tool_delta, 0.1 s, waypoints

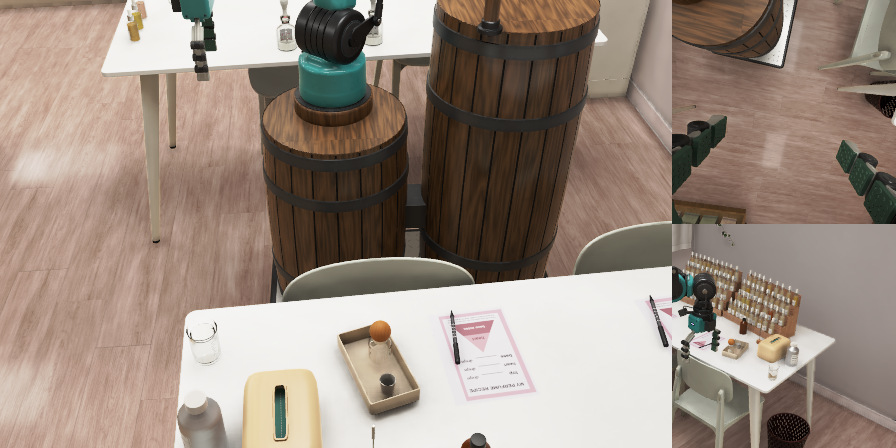R -272 643 1282, 0 100 0, 3 0 -100, 116. Camera 1655, -2 64 77, 100 3 0

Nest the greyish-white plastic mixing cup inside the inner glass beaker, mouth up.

hold
